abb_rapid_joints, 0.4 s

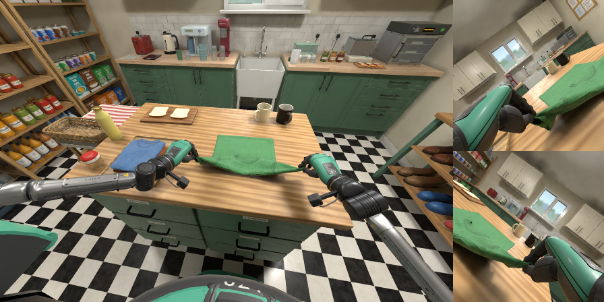R joints -10 41 -8 122 -164 28 -157, 490 -214 979, 56 16 -82, 79 22 58, 0, tips 15 44 124, 23 49 125, 7 47 126, -12 47 122, -28 48 110. L joints 53 74 -87 122 -29 -36 104, 490 204 980, 56 -15 -82, -79 21 -58, 0, tips 13 -44 123, 22 -48 125, 4 -48 126, -12 -47 122, -27 -49 110. Torso joints 358. Base. Head 9 43. Camera 95 13 1419, 70 11 -70, 15 -99 0
T_ROB_R: MoveAbsJ [-10.2,40.7,-8.1,121.6,-164.1,27.7,-157.5], vmax, fine, tool0;
T_ROB_R: g_MoveTo 0.0;
T_ROB_R: Set_thumb [15.2,44.0,123.9];
T_ROB_R: Set_index [22.5,49.1,125.3];
T_ROB_R: Set_middle [7.3,47.0,125.8];
T_ROB_R: Set_ring [-12.5,46.6,122.0];
T_ROB_R: Set_little [-27.6,48.4,109.6];
T_ROB_L: MoveAbsJ [53.3,74.2,-86.8,122.3,-28.5,-36.2,103.9], vmax, fine, tool0;
T_ROB_L: g_MoveTo 0.0;
T_ROB_L: Set_thumb [13.2,-44.3,122.9];
T_ROB_L: Set_index [22.1,-48.2,125.0];
T_ROB_L: Set_middle [4.3,-48.3,126.1];
T_ROB_L: Set_ring [-12.4,-47.3,121.8];
T_ROB_L: Set_little [-27.1,-49.2,109.6];
Set_torso [357.7];
Set_base [0.0,0.0,0.0];
Set_head [8.6,43.0];

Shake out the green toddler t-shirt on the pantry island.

T_ROB_R: MoveAbsJ [-11.1,40.7,-7.8,122.0,-164.3,27.4,-157.3], vmax, fine, tool0;
T_ROB_R: Set_thumb [19.5,75.8,106.6];
T_ROB_R: Set_index [18.2,29.1,115.9];
T_ROB_R: Set_middle [4.8,37.0,120.1];
T_ROB_R: Set_ring [-12.5,47.5,122.0];
T_ROB_R: Set_little [-27.5,48.4,109.6];
T_ROB_L: MoveAbsJ [52.8,74.6,-86.8,122.7,-29.2,-36.3,104.4], vmax, fine, tool0;
T_ROB_L: Set_thumb [19.1,-73.0,107.2];
T_ROB_L: Set_index [18.3,-29.2,115.2];
T_ROB_L: Set_middle [5.0,-37.6,120.1];
T_ROB_L: Set_little [-27.5,-49.6,109.5];
